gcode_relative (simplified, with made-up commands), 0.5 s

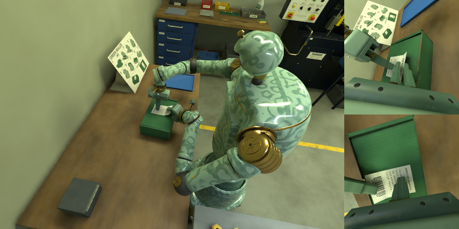R 490 -123 893, 2 20 -98, 100 -7 0, 0. L 418 -114 901, 63 -62 -47, -57 3 -82, 8. Base. Camera 345 560 1609, 6 -67 -74, -98 -16 7

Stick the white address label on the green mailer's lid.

T1 G91 G1 X-0.1 Y-0.1 Z-0.7
T2 G91 G1 X-13.5 Y13.3 Z10.4 A0.2 B-0.2 C0.2 S9.2
